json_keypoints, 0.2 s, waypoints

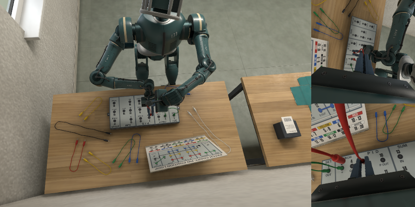R 493 -107 111, 64 0 -77, 0 -100 0, 11. L 499 -102 327, -21 -41 -89, -98 5 20, 3. Base. Camera 825 -157 1243, -33 8 -94, 11 99 4
{"right": {"points": [415.5, -106.2, 203.2, 492.6, -91.1, 111.1, 492.5, -122.3, 111.2]}, "left": {"points": [523.7, -52.0, 433.7, 487.4, -100.9, 329.6, 510.2, -102.1, 324.9]}, "base": [0.0, 0.0, 0.000]}

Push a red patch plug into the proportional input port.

{"right": {"points": [413.2, -111.2, 188.9, 492.7, -101.0, 99.0, 492.6, -121.4, 98.9]}, "left": {"points": [524.7, -53.8, 419.7, 487.0, -102.5, 315.9, 512.7, -103.9, 310.6]}}
